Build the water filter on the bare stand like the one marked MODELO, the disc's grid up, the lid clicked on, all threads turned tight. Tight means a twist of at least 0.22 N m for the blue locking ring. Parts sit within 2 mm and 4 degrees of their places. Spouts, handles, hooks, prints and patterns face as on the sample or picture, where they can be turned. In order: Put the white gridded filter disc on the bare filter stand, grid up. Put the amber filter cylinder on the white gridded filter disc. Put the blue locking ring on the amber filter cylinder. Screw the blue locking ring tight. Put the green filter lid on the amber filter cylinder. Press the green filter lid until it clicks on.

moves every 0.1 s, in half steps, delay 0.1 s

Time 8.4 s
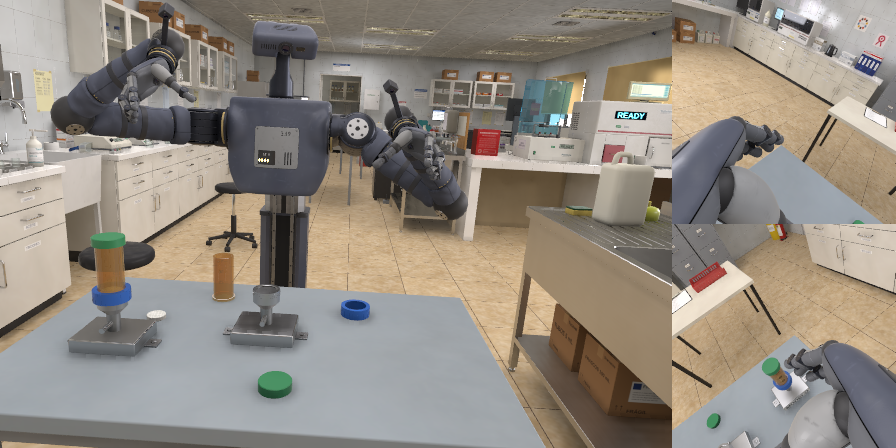C514 R414502487562559448426522437096t515488623i521606624m504606625r487607622l472604602e338512543 L535525481453552429420509560096t515512623i521394624m504394625r487393622l472396602e583560566

hold
B504500506
B513500521
B524501539
R505504489 L504504493 B531502553
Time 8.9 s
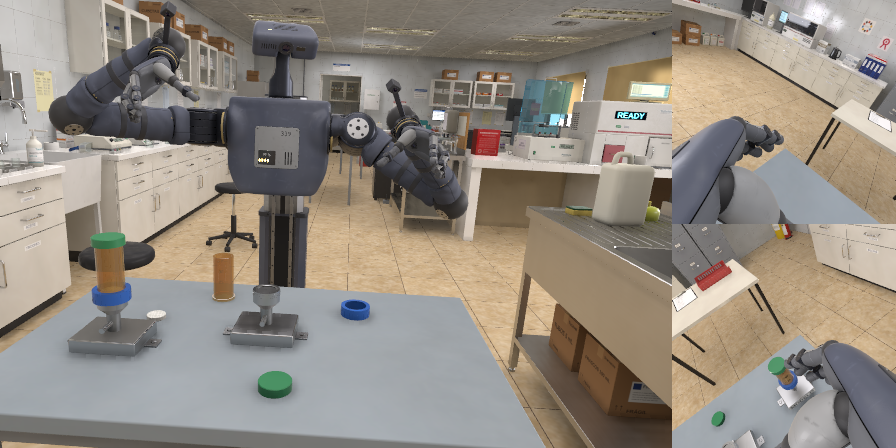C514 R418501483564558450428522434096t515488623i521606624m504606625r487607622l472604602e340512538 L539524482455552427418510557096t515512623i521394624m504394625r487393622l472396602e584560566

L507506492 B533502555
B530501547
B521501531
B509500514
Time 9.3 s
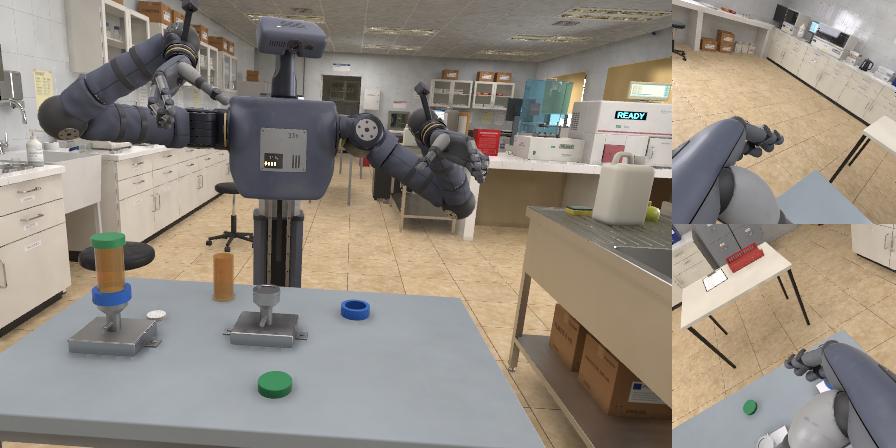C514 R441502462571559461439522424096t515488623i521606624m504606625r487607622l472604602e355512503 L560526480467552421410509543096t515512623i521394624m504394625r487393622l472396602e590560573

R491496509 L493494506
hold
hold
hold
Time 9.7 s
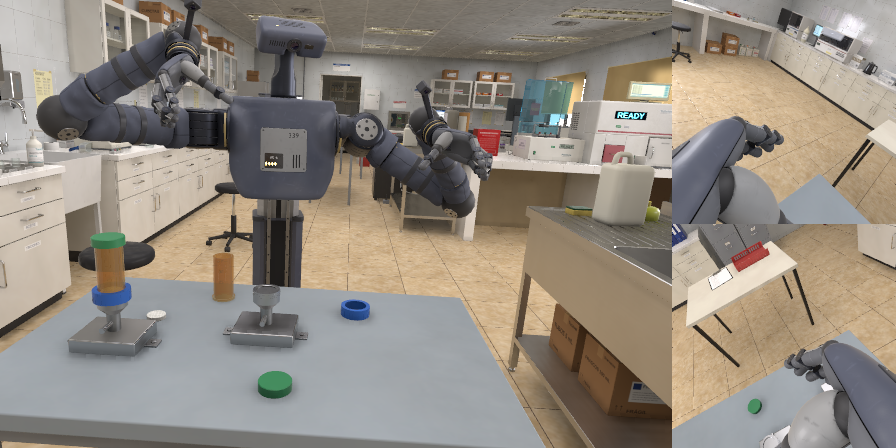C514 R439501463571559461440522423096t515488623i521606624m504606625r487607622l472604602e355512503 L559525481468552421410509543096t515512623i521394624m504394625r487393622l472396602e590560573

hold
hold
hold
hold
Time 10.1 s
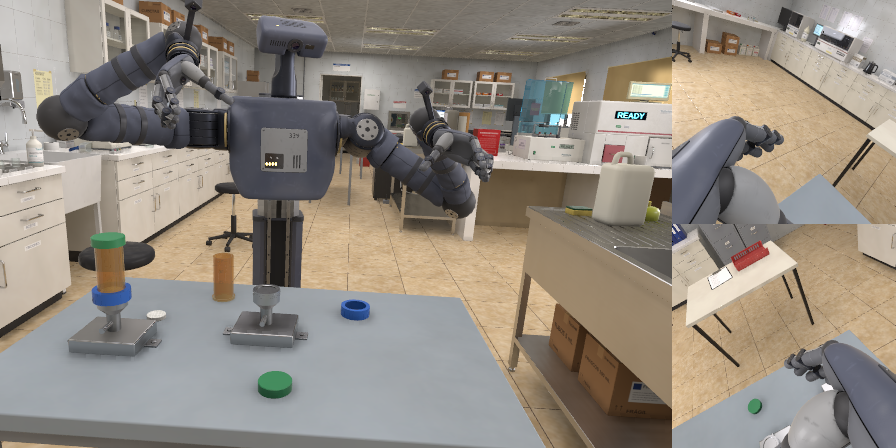C514 R440502463571559461440522423096t515488623i521606624m504606625r487607622l472604602e355512503 L560525481467552421410509543096t515512623i521394624m504394625r487393622l472396602e590560573

Ri499500500m500491500r500498500
Ri497500500m500470494r500475500l501490505
Ri495500500m501447474r501445484l504460505
Ri495500500m502450454r502441458l507438483
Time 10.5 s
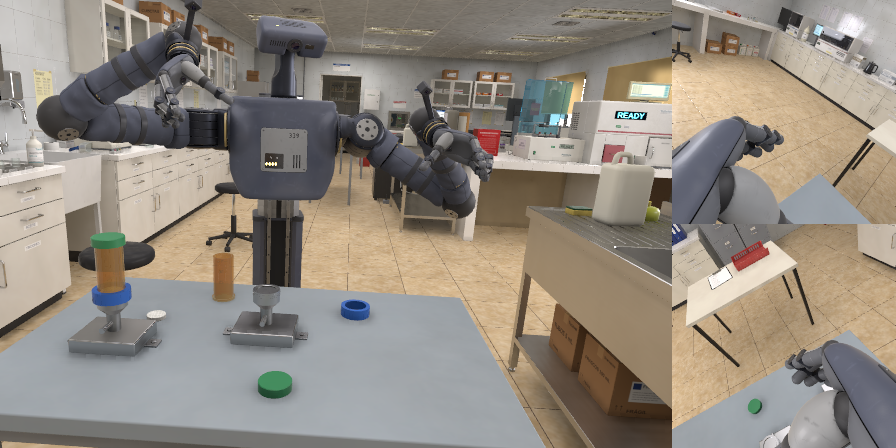C514 R440502463571559461440522423092t515488623i519606624m504584622r487590622l472598606e355512503 L560525481467552421410509543096t515512623i521394624m504394625r487393622l472396602e590560573

Rm502471458r502463446l506449456
Rr501488463l503477457
Rm500499492r501499485l500498474
Rr500501497l500500494
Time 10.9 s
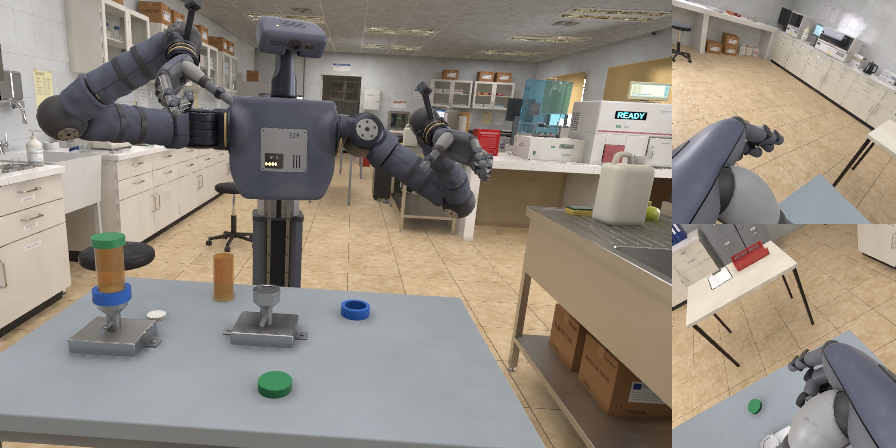C514 R440502463571559461440522423072t515488623i515605624m506544576r490540568l479538566e355512503 L560525481467552421410509543096t515512623i521394624m504394625r487393622l472396602e590560573

Rm500500499r500500498l501500498
Rr500500499l501500498 Li499500500m500504500
Li498500500m500524497r500516501l500505502
Li496500500m501550480r500543492l502529507
Li495500500m502554456r502562465l506558491
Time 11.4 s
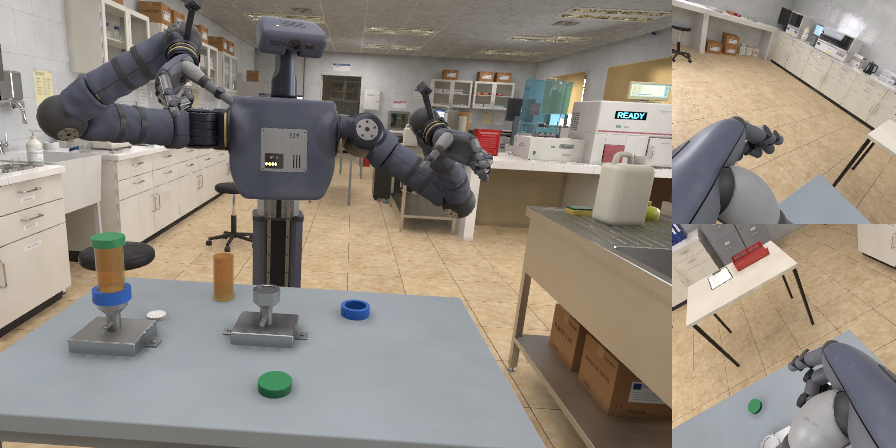C514 R440502463571559461440522423072t515488623i515605624m506544575r490540566l479539560e355512503 L560525481467552421410509543096t515512623i520394624m504402625r487397622l472397603e590560573

Lm502534457r503547448l507558463
Lm501512474l505532455
Ll501507468
Lm500501495l500500490
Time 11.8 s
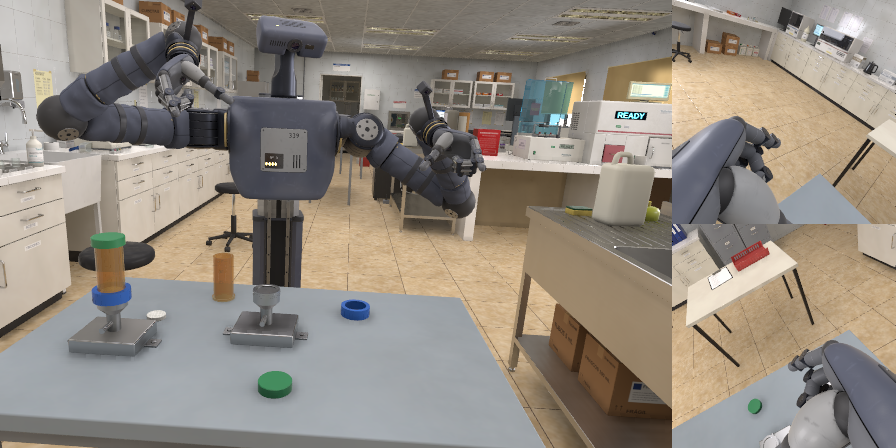C514 R440502463571559461440522423072t515488623i515605624m506544575r490540566l479539560e355512503 L560525481467552421410509543071t515512623i515396624m506456579r490460574l479462573e590560573

Lr500500496l500500495
Ll500499497
hold
hold
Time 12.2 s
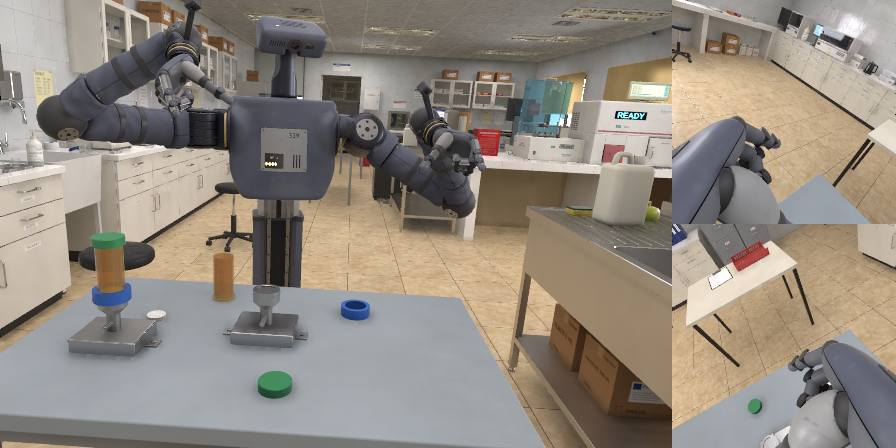C514 R440502463571559461440522423072t515488623i515605624m506544575r490540566l479539560e355512503 L560525481467552421410509543071t515512623i515396624m506456575r490460567l478461560e590560573

R497508501t500502500i500496501 L493504497501502498500t500498501i500502501
R495520502501502503500t500510501i500484501 L484510492503504499500t500490501i500510501
R488538501504506506500t500513501i500483497 L470518484504508497500t500488501i500512501
R482556501505508509500t500513499i500487493 L456528475506512496500t500487501i500510500
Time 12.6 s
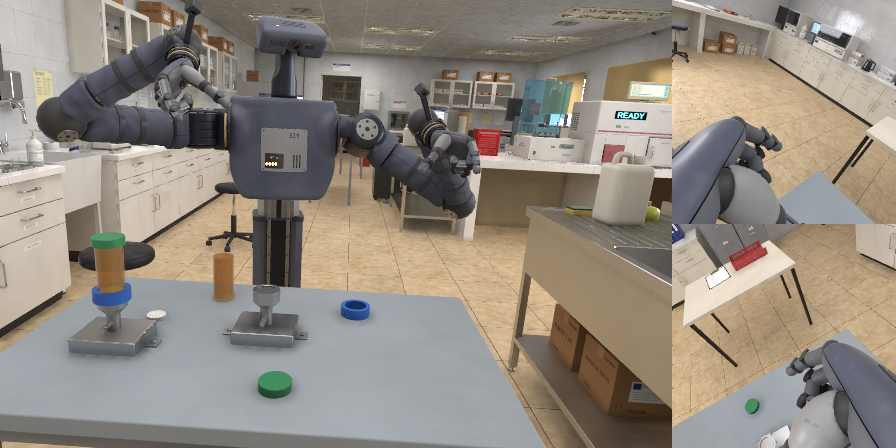C514 R439505463570560461439522424060t515494624i515594625m506544575r490540566l479539560e354513503 L557526480466553422411509545063t515508624i515404626m506457574r490460567l478461560e590560572

R478576501505508513500t500512493i501487483 L439538469508516493500i500503500
R473590501504510515500t500513484 L426544465511518492500i500502500
R471600502507512514500t500511485i500497493 L417548470511520492500t500503499
R469602501507514514500t500504491i500499498 L413548477511522492500t500495501i500513500m500500498r500499498l500500499
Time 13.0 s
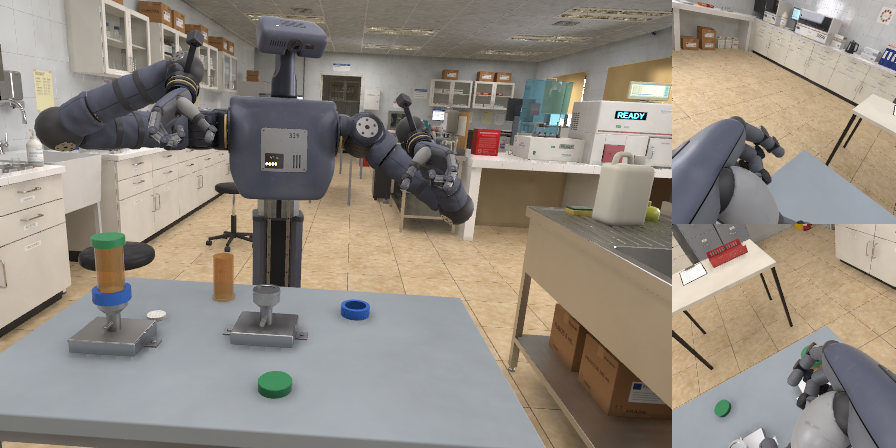C514 R434522463561567458432518429034t516512614i516577608m506544575r490540566l479539560e351519506 L543535473460560430418510556048t515497625i515410626m506457574r490460567l478461560e587562565

R469602501508514517500t499501499e483528518 L411548487511522492500t500499500i500501500m500500499r500499499l501500500
R470602504508512517500t500506500i501493497m500500498r500500498l500501498e487524518 L409548497511522492500t500491500i500507500r500500499l500500499
R470602504506512516500t500504498i500498499m500500499r500500499l500500499e492528516 L408546503512522492500t500501499i500494500m500500501r500500501l500500501
R471602502506512516500t501509496i501494498m500500497r500500498l500500498e494530513 L406544507512522492500
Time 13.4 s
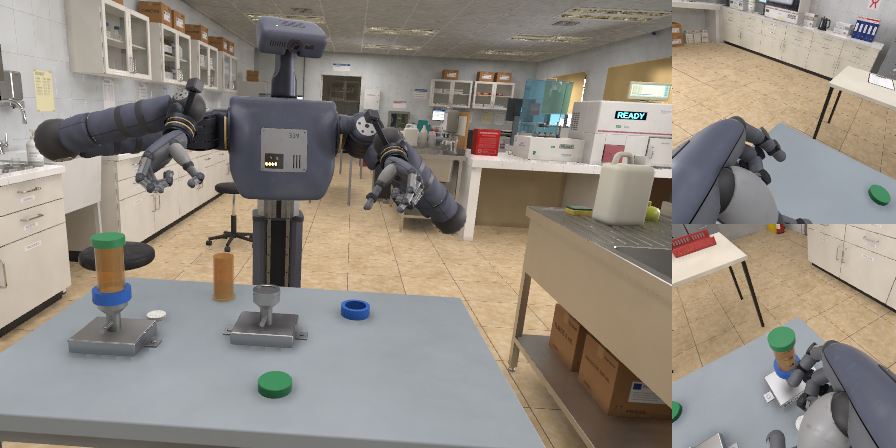C514 R426547463547577457423513438025t516519608i517574607m506544573r490540565l479539559e347527512 L521547472453569444430510571040t515492625i515417626m506457574r490460566l479461559e578568553

R471602502508512517500t500498498i499503501m500500501r500500501l500500501 L405544511511522492500
R471602502508514517500t500497500 L406544513511524492500
R471602500506514516500 L407542519511522490500e458514463
R473600501507512514500i500502500 L409540526511522490500e455512464
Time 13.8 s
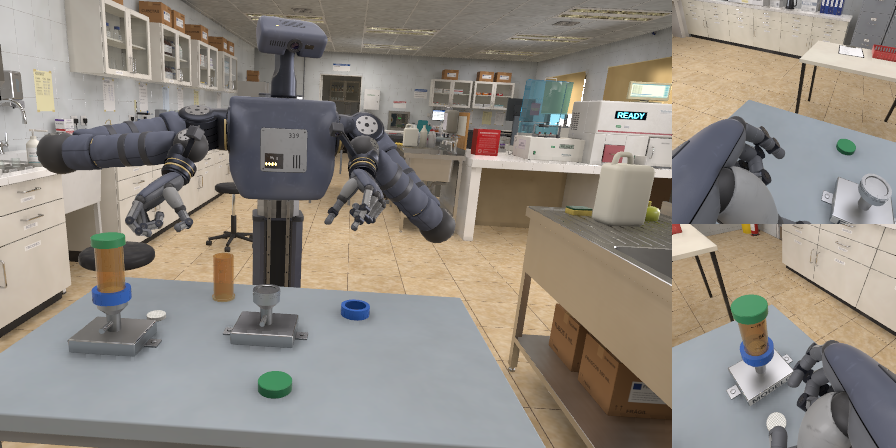C514 R420566464535583457417507445027t516518607i516576607m506544574r490540565l479539560e347532513 L504556475450575456441508581047t515495625i515411626m506456574r490460566l478461560e571571547

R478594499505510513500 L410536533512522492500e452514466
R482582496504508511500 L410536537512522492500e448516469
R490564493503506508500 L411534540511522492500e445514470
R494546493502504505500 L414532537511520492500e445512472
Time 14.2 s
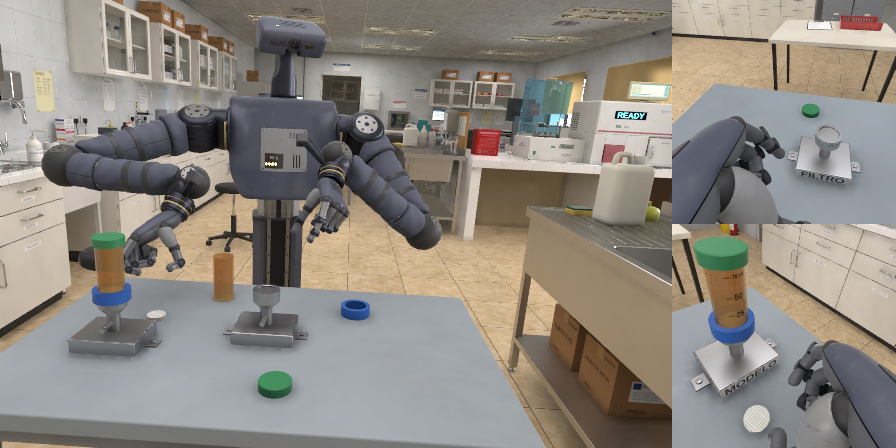C514 R415586463525587458413501451028t516517607i516577607m506544574r490540566l479539560e348539514 L484564482450581471455505589047t515495625i515411626m506456574r490460566l478461560e560574540

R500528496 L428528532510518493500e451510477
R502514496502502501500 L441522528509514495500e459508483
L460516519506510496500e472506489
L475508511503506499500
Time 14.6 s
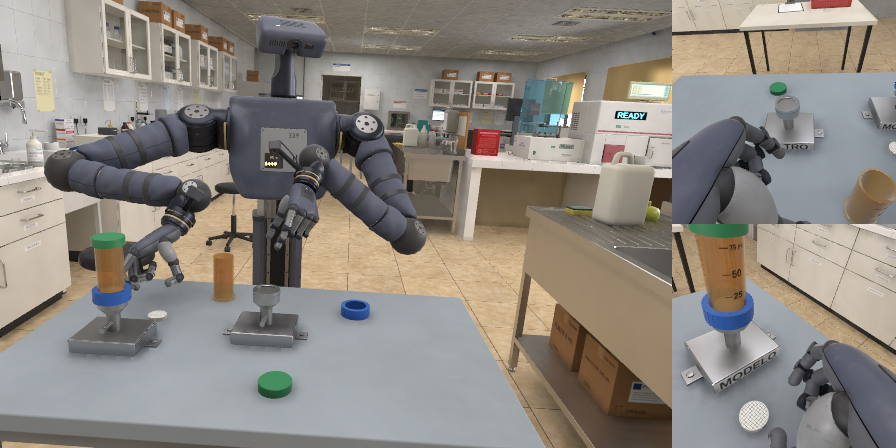C514 R415591462522588458412500453028t516517607i516577607m506544574r490540566l479539560e350542513 L469570489451585482466501594047t515495625i515411626m506456574r490460566l478461560e550577535

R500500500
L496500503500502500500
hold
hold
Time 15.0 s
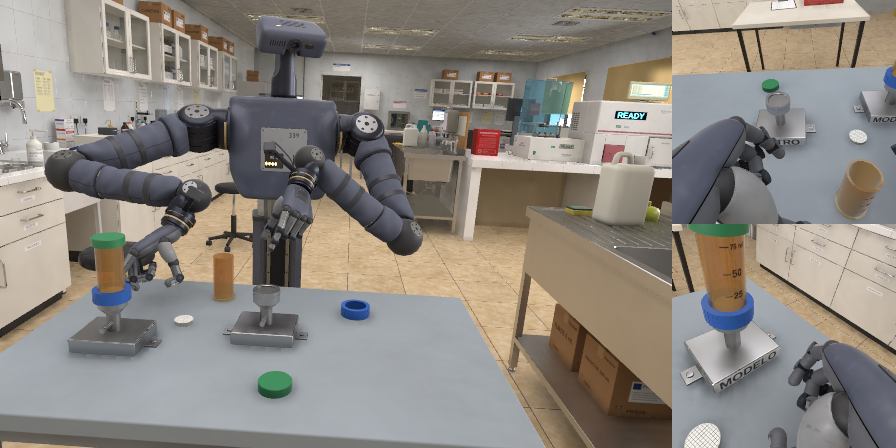C514 R415591462522588458412500453028t516517607i516577607m506544574r490540566l479539560e350542513 L467570490451586484469500595047t515495625i515411626m506456574r490460566l478461560e547577534

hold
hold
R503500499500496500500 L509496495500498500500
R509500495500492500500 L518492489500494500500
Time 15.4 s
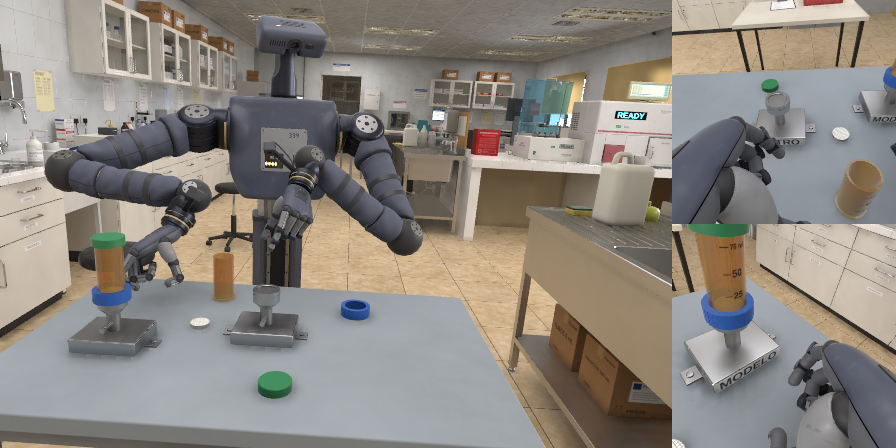C514 R415591462523588459412500452028t516517607i516577607m506544574r490540566l479539560e350542513 L467570490451586484469500595047t515495625i515411626m506456574r490460566l478461560e547577534

R515498492500484500500 L532486479500490500500
R521498488498478499500 L545478470501486498500
R529500485498470499500 L561470458501482498500
R533500480500462500500 L574466450501478498500
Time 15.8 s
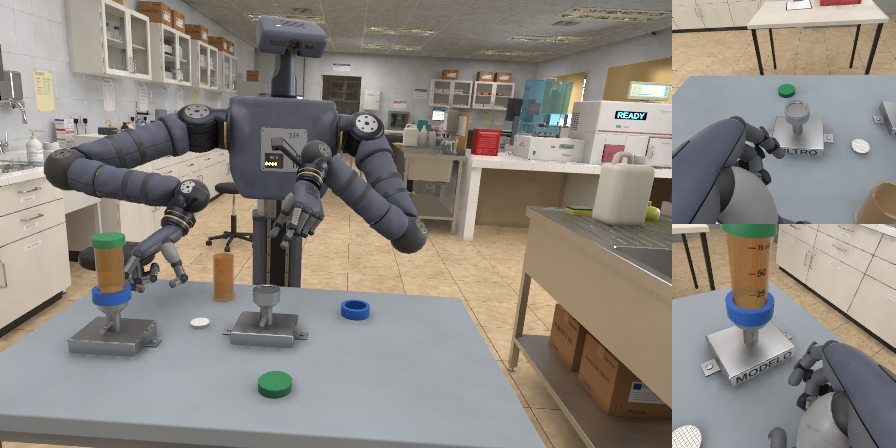C514 R419591460528588461419500441028t516517607i516577607m506544574r490540566l479539560e349542513 L475567485453586480461500592047t515495625i515411626m506456574r490460566l478461560e550575533

R537500477500460500500 L579464449501476498500e532472488
R540500477498458499500 L579462449500476500500e530468488
R540500477498458499500 L568468454500478500500
R537498477500460500500 L554474464501482498500
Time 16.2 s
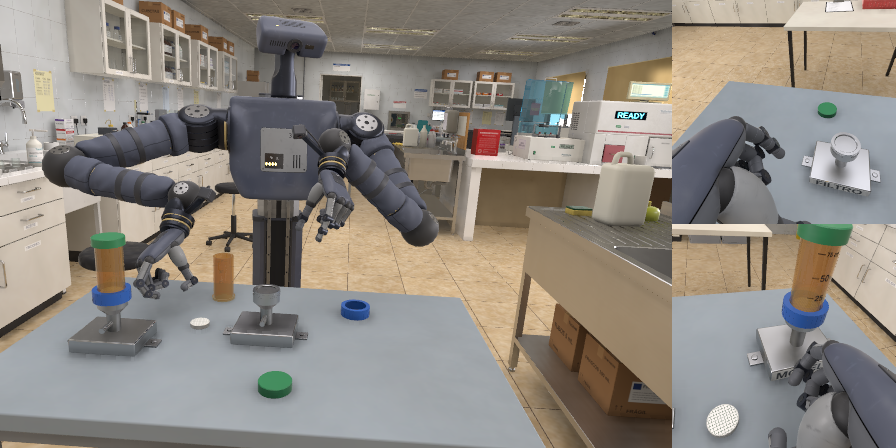C514 R427591456538588471440500420028t516517607i516577607m506544574r490540566l479539560e348540514 L492559474457586473446500584047t515495625i515411626m506456574r490460566l478461560e556570531

R531498481501466498500e500486496 L535482477501488498500
R525498485499474497500e500486496 L522490486
R516498490498482499500 L510496493498498499500
R511500496500488500500
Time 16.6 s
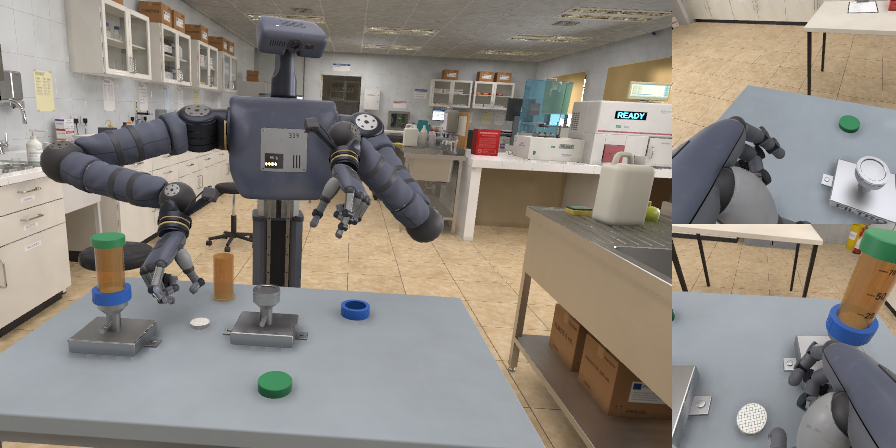C514 R434591452544588480460500408028t516517607i516577607m506544574r490540566l479539560e348537513 L499556469460587470440500580047t515495625i515411626m506456574r490460566l478461560e558567530

R505500498
hold
hold
hold
R503504499
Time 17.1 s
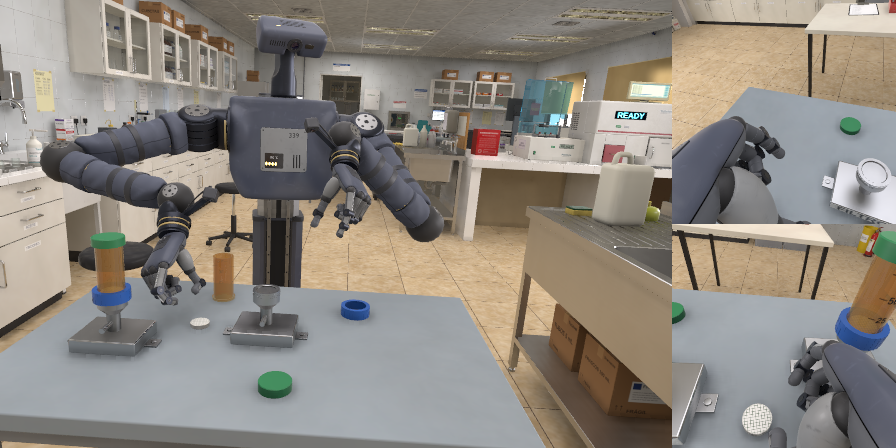C514 R435591452545588482463500407028t516517607i516577607m506544574r490540566l479539560e348537513 L499556469460587470440500580047t515495625i515411626m506456574r490460566l478461560e559567530

R507512499
R514522498
R520530496
R521532497
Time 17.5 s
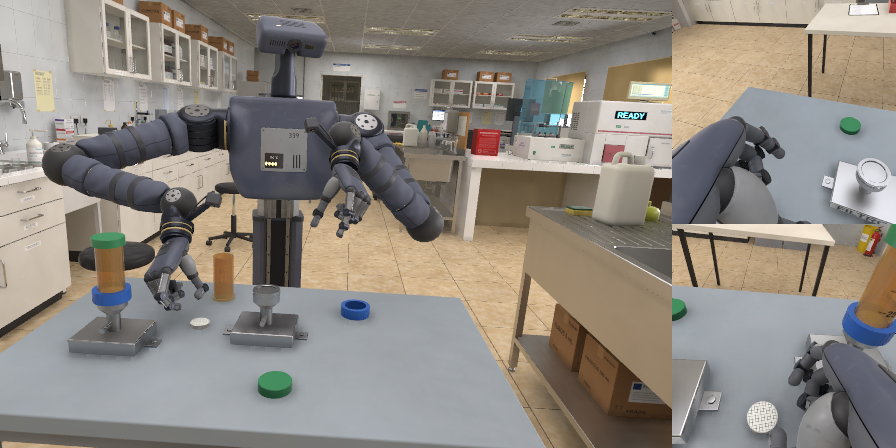C514 R437594451545588482463500407028t516517607i516577607m506544574r490540566l479539560e349539512 L499556469460587470440500580047t515495625i515411626m506456574r490460566l478461560e559567530

R520530496
R515528496
R513524495
R510520498
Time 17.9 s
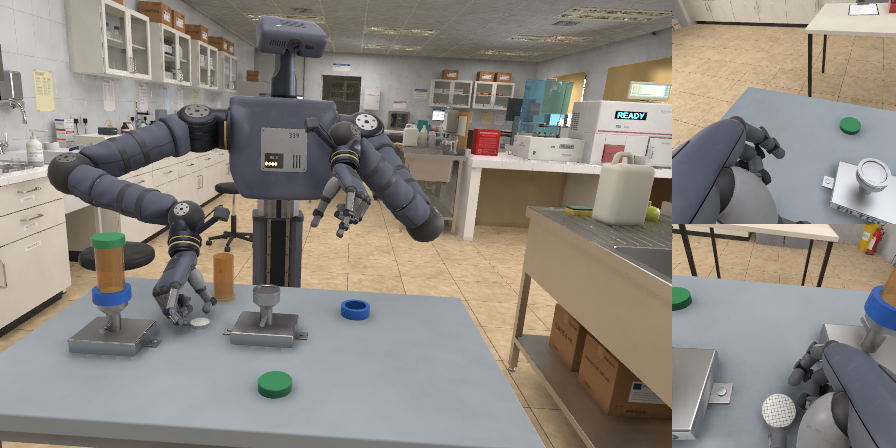C514 R440601450545588482463500407028t516517607i516577607m506544574r490540566l479539560e353543509 L499556469460587470440500580047t515495625i515411626m506456574r490460566l478461560e559567530

R505516498
R503512499
hold
R500508500
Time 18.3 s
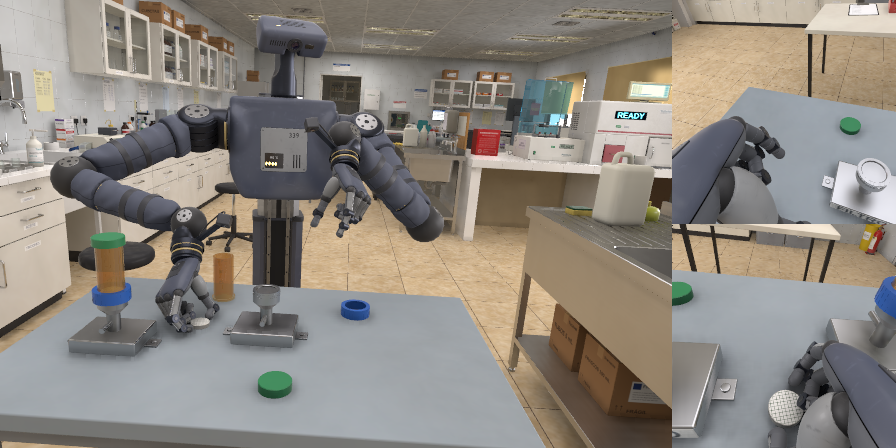C514 R442603450545588482463500407028t516518607i516577607m506544574r490540566l479539560e355545509 L499556469460587470440500580047t515495625i515411626m506456574r490460566l478461560e559567530

Rt500499500 L501500498
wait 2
R500506500t500505500i500495501
hold
R500504500
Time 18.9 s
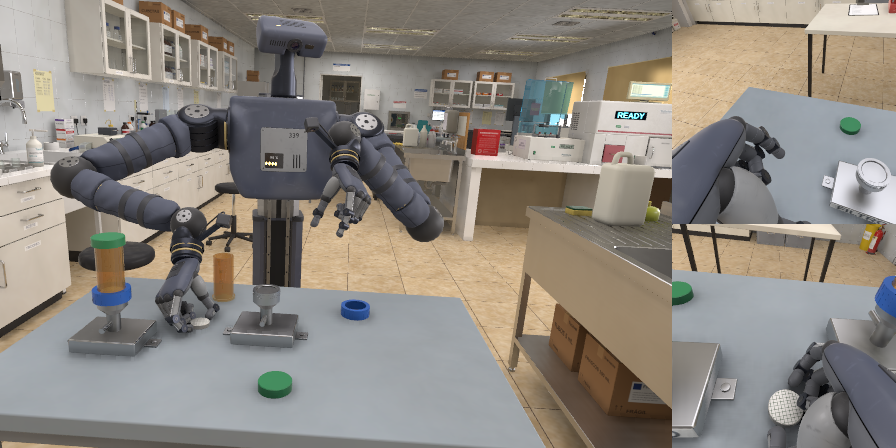C514 R442603450545588482463500407023t517520606i517573607m506544574r490540566l479539560e355545509 L499556469460587470440500580047t515495625i515411626m506456574r490460566l478461560e559567530

Ri501495500
Ri501495500
Ri501495500
Rt499498500i500499500
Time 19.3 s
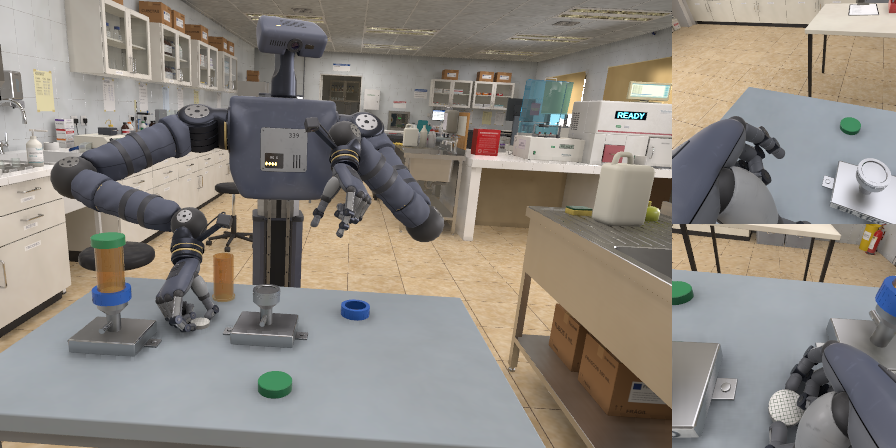C514 R442604450545588482463500407020t517522606i517569608m506544574r490540566l479539560e355545509 L499556469460587470440500580047t515495625i515411626m506456574r490460566l478461560e559567530

Rt499501500i500498499m500500499r500500499l500500499
Rt499504499i500496498m500500497r500500497l501500497
hold
Rt500506499i501494498m500500497r500500497l501501497
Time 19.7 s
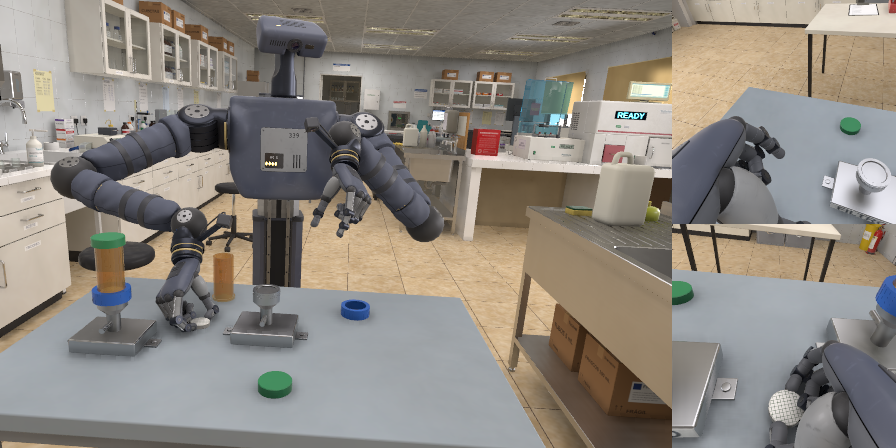C514 R442604450545588482463500407018t517523606i517568607m506544572r490540564l479539558e355545509 L499556469460587470440500580047t515495625i515411626m506456574r490460566l478461560e559567530

Ri501493498m500500497r500500497l501500497
R498502499m500500497l500500498
Rm500500497r500500497l500500498
Rm500500497l500500498
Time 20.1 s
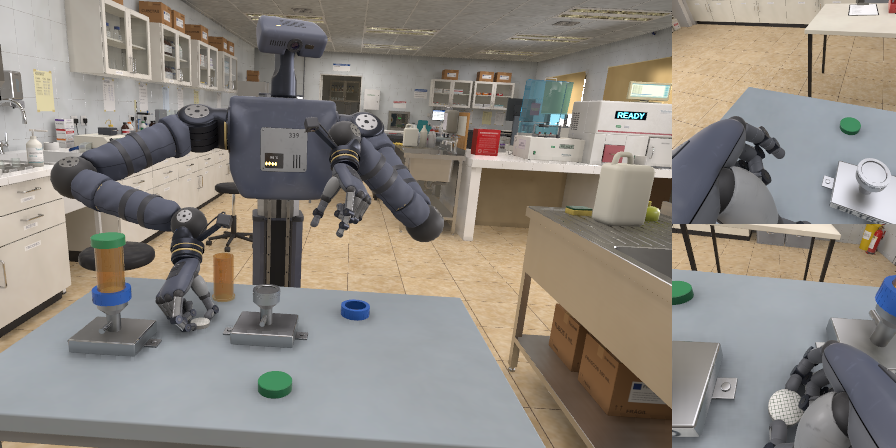C514 R442604450545588482463500407018t518523606i517568607m506544569r490540560l479540555e355545509 L499556469460587470440500580047t515495625i515411626m506456574r490460566l478461560e559567530

R500502500m500500497r500501497l500501498
hold
Rm500500497l500501498
R500498500
R500492500m500501498r500501499l500501499
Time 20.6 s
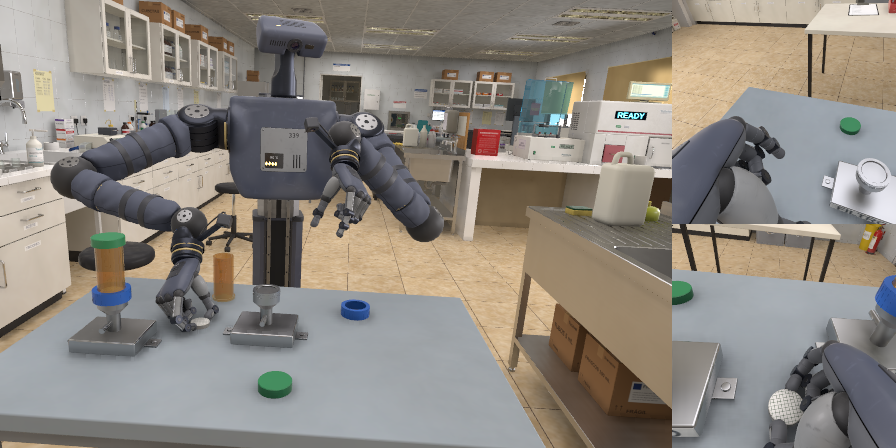C514 R442603450545588482463500407018t518524607i517568608m506544564r490541557l478541552e355545509 L499556469460587470440500580047t515495625i515411626m506456574r490460566l478461560e559567530

R507480499500502500500t499504498i501494498l500501499
R515468500500504500500t499502499i501496499r499502499e509488485
R528454502500506500500t499501499m500500502r499501501l501500501e520488476
R541442502500510500500r500500502l501499502e533490467
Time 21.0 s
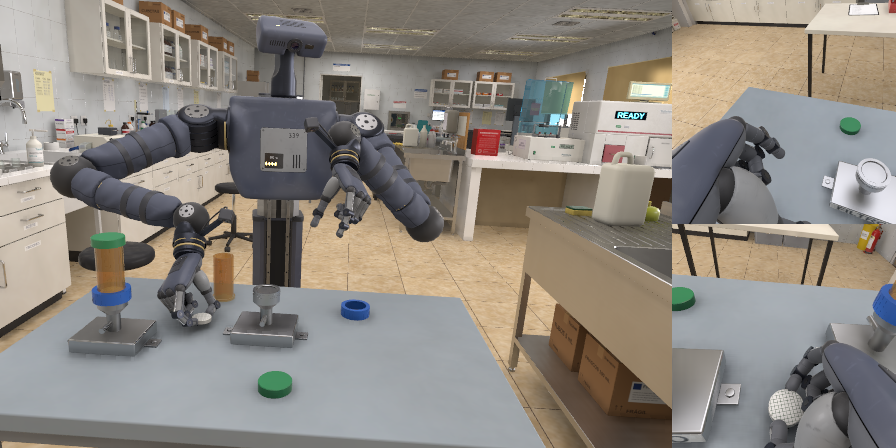C514 R443600450545588482462500408018t517524607i517569608m506545563r490542556l478542551e356544507 L499556469460587470440500580047t515495625i515411626m506456574r490460566l478461560e559567530

R555434501500512500500m500499503e551492457
R564428501500514500500i500496499l500499502e565492451
R563432503500514500500e570492453
R554444503499512502500e562490461
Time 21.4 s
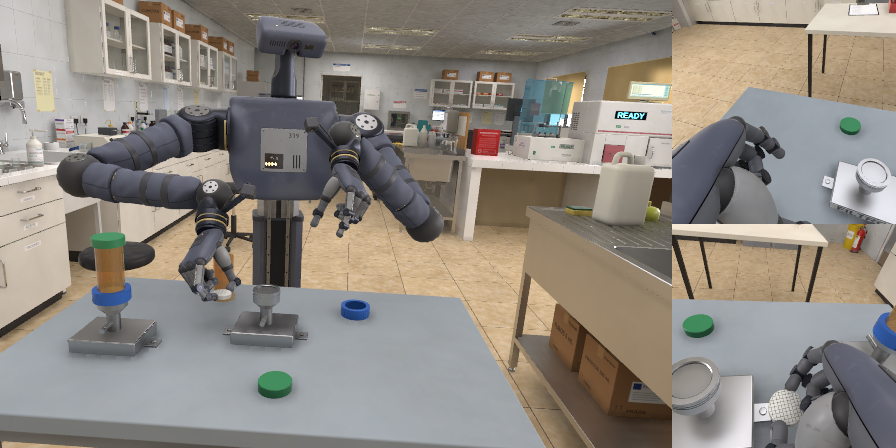C514 R454586450543587478454500411018t517523607i517568608m506544566r490542558l479541553e366542499 L499556469460587470440500580047t515495625i515411626m506456574r490460566l478461560e558567530

R539460501499510502500
R524472500500506500500
R513484501
hold
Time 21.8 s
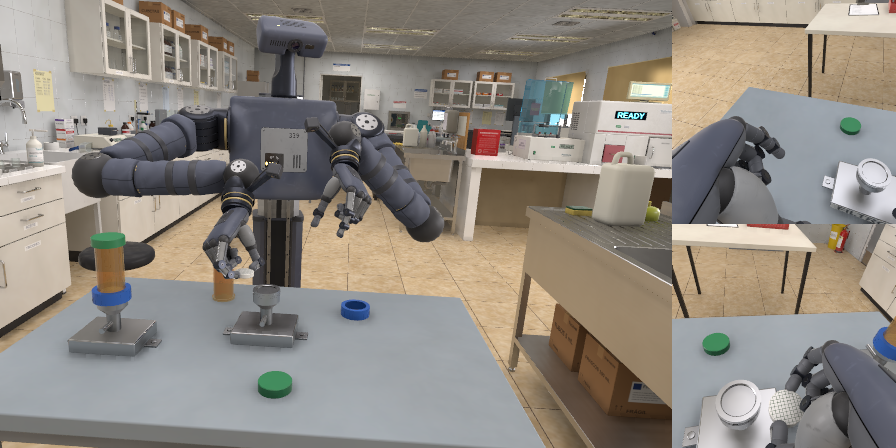C514 R463577450541588474448500415018t517523607i517568608m506544566r490542558l478540554e376541493 L499556469460587470440500580047t515495625i515411626m506456574r490460566l478461560e559567530

hold
hold
R506502496
R515504492500502500500
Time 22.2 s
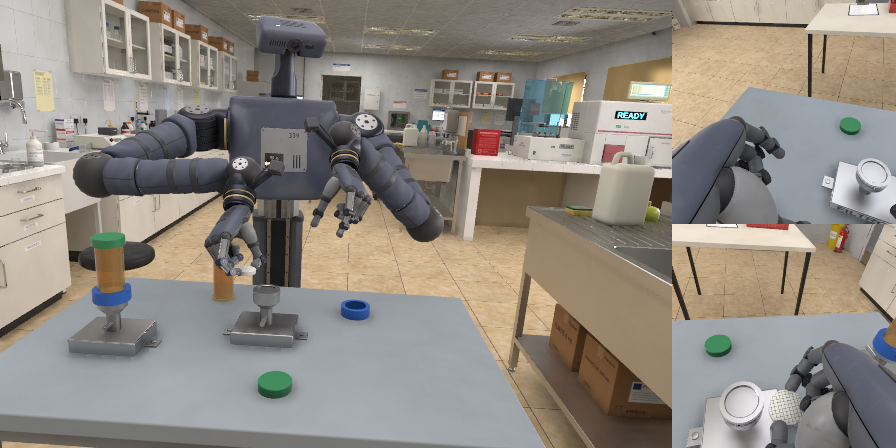C514 R463576450541588474448500415018t517523607i517568608m506544566r490542558l478540554e377540492 L499556469460587470440500580047t515495625i515411626m506456574r490460566l478461560e559567530

R527504484500504500500
R537506477500504500500
R538508476500504500500
R532510479
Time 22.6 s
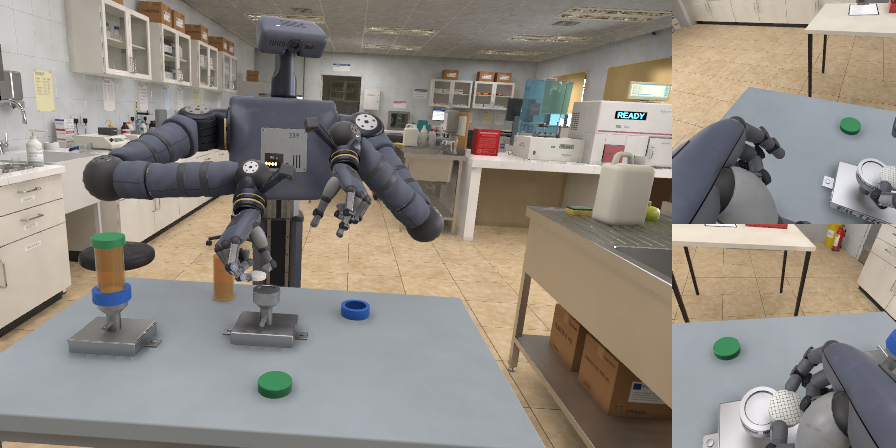C514 R469577446540588474446500416018t517523607i517568608m506544566r490542558l478540554e383541490 L499556469460587470440500580047t515495625i515411626m506456574r490460566l478461560e559567530

R522512486500502500500
R512512492
R505510498
R503508499
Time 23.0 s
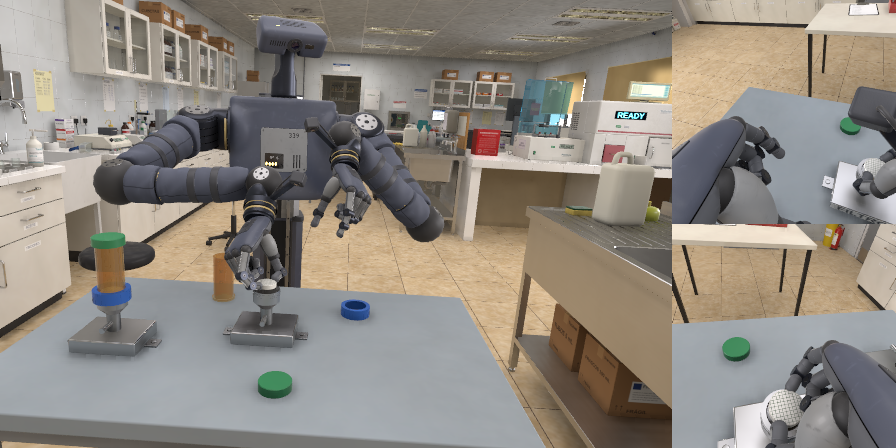C514 R473580443540588473445500417018t517523607i517568608m506544566r490542558l478540554e389543489 L499556469460587470440500580047t515495625i515411626m506456574r490460566l478461560e559567530

R500506500
R498504499e498496499
Re496494498
hold
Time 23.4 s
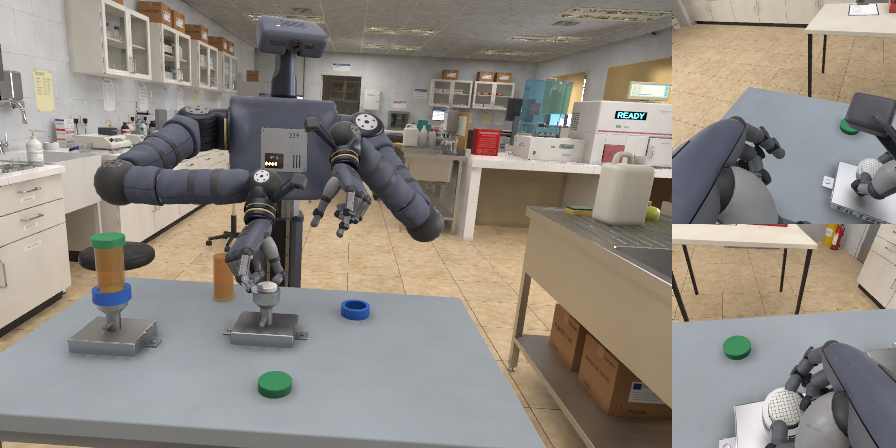C514 R474581443540588473445500417018t517523606i517568608m506544566r490542558l478540554e389543489 L499556469460587470440500580047t515495625i515411626m506456574r490460566l478461560e559567530

R500502500
hold
Rt500501499i500497499r500500501 Lt500497500i500502500
Rt500501500i500499500r500500501 L494502504t500496500i500508500
Rt500499500i500501500r500500499 L487504505500502500500i500503500
Rt500498500i500502500r500500499 L489504506t500497500i500503500
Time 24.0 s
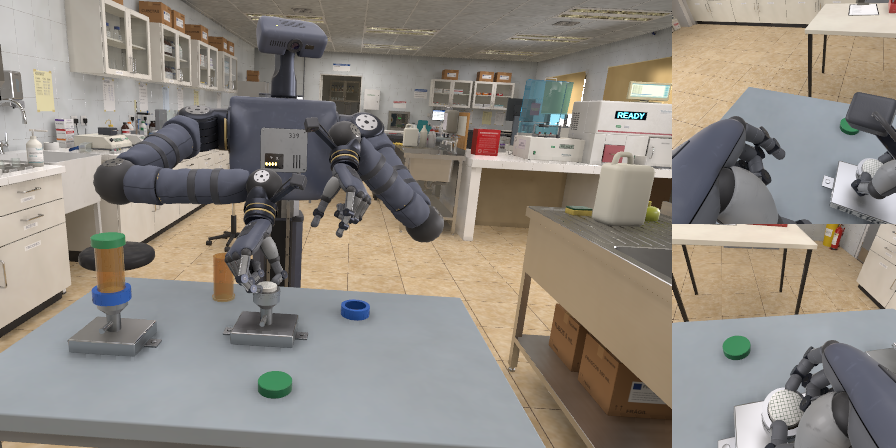C514 R474581443540588473445500417018t517523606i517569608m506544566r490542559l478540554e389543489 L499556469460587470440500580043t515493625i515414626m506456574r490460566l478461560e558567530

Rt499496500i499503500 L495502502t500497500i500503500
Rt499496500i500504500 Lt500497500
Rt499496500 Lt500497500
R499498502i499504500 Lt500496499i500504499r500500499l500500499
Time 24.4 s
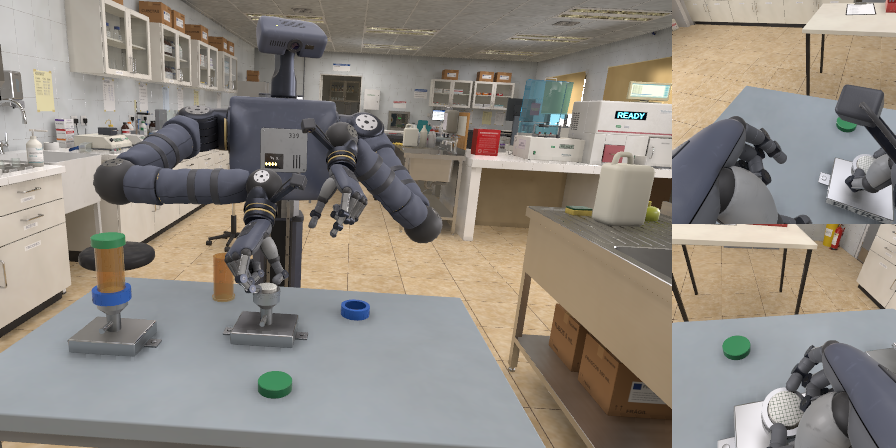C514 R474581443540588473445500417023t517520606i517571607m506544566r490542558l478540554e389543489 L497556470460587470440500580037t515490625i515419626m506456574r490460566l478461560e557567530

R497490501t499498501i499503501 Lt501487499i501513498m500500497r500500497l501500498
R491480500500502500500 Lt500498500i500502500m501500500r500500499l501500500
R480468500500504500500t499496502i499505501m500500503r500500502l500500502 Lt500503500i500495500m500500501r500500501
R465458499498506499500t500492510i499513513m500499505r500498503 Ll500500501
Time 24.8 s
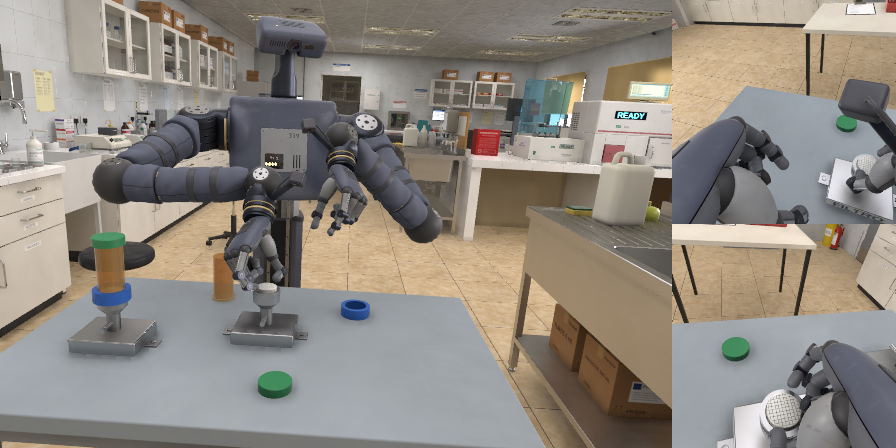C514 R473579443540588473444500417027t516517607i516575608m506544566r490542558l478540554e388542489 L497556470460587470440500580024t516481624i516427625m506456573r490460565l479461559e557567530

R448450493498510499500t499488515i499510515m500500506r500497504 L496500503
R431446488500514500500t499490513r500498503l500500502e455468508 L478508510500506500500
R419444484500518500500i500502504m500500503r500500502e448466511 L454516518500510500500
R411444483500520500500t500499502i500502501r500500502l500500502e444468516 L432522528500514500500
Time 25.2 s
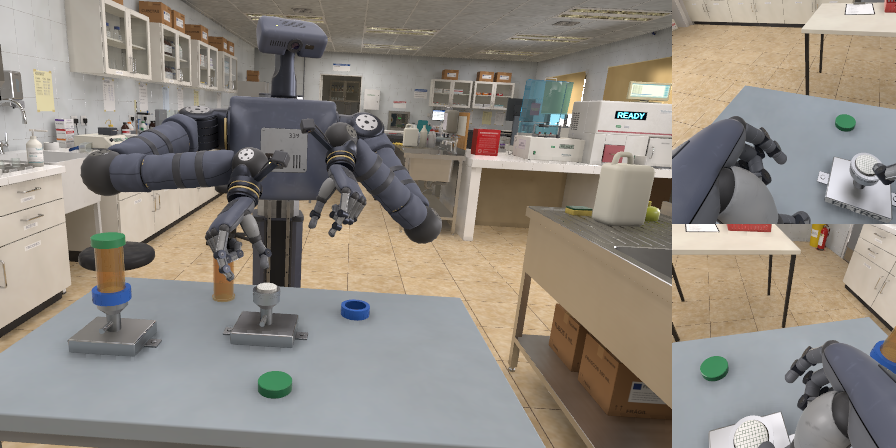C514 R460568441537587469437500422046t515504622i515587623m506544573r490539563l478540557e378536491 L494557471459587471443500582034t515487624i516419625m506456574r490460566l479461560e555568530

R406446483500520500500r500500502e444474520 L418526535499516502500
R407446481500520500500r500501502l501499502e446470521 L412530538499520502500
R408446479498522499500r500501502e450472523 L409530539499520502500
R408444479498522499500e453472525 L410530537499520502500e457514493
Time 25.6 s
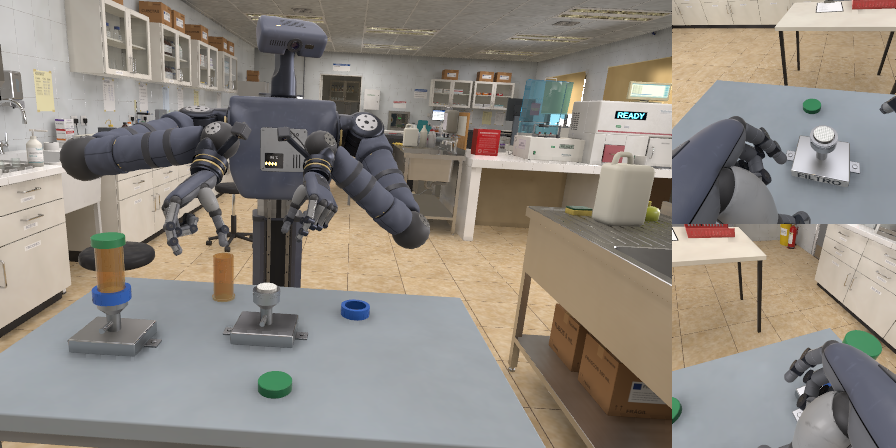C514 R443557438534587465428500431047t515505623i515589624m506543574r490540565l478540558e369531494 L479562477456586475452500588034t515487624i516419625m506456574r490460566l479461560e549572529

R409444482500520500500e455472525 L413530535500518500500e472492480
R409446482500520500500e460474525 L422532530500516500500e487476472
R414450482500520500500e465476523 L434532524501514503500e486482478
R426456483500518500500 L451530515501510503500e484498492
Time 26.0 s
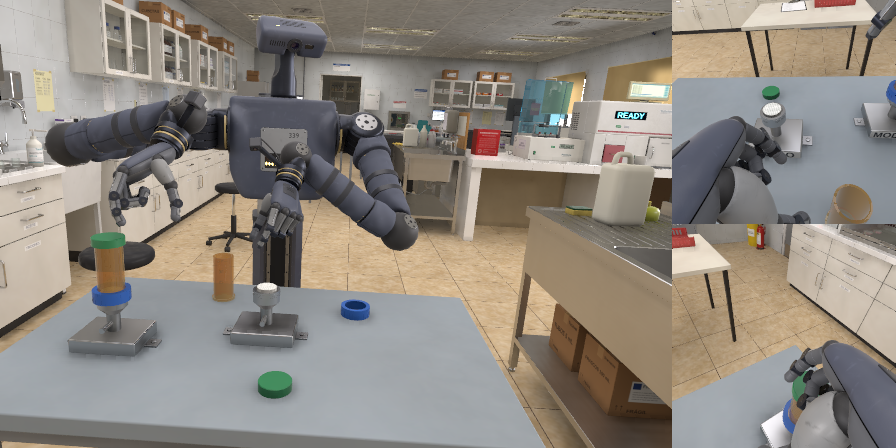C514 R423546434528587459418500443047t515505623i515589624m506543574r490540566l479539559e359525499 L460569485453586481464501593034t515487624i516419625m506456574r490460566l479461560e542571525

R442464486500514500500 L467522509502506501500
R462474491498510499500 L482516505
R476486495 L491512500
R490494498500502500500
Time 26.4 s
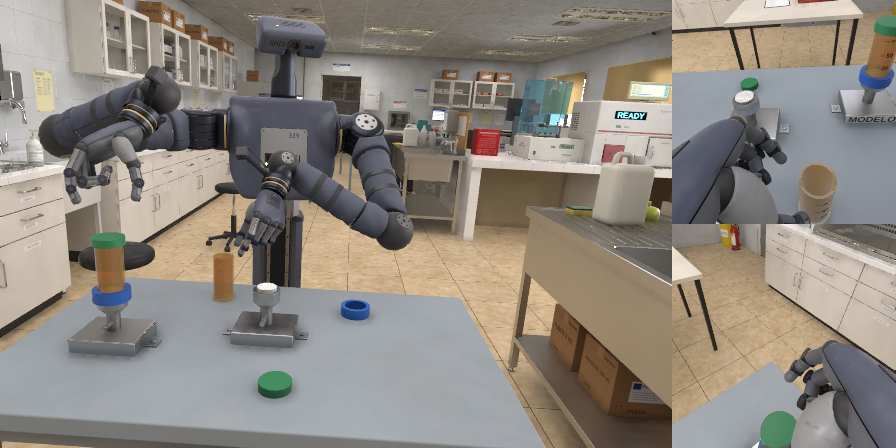C514 R410538431524587456412500452047t515505623i515589624m506543574r490540566l479539559e355522503 L452574487451586484468500595034t515487624i516419625m506456574r490460566l479461560e539571524

hold
hold
L499504497
L497510496
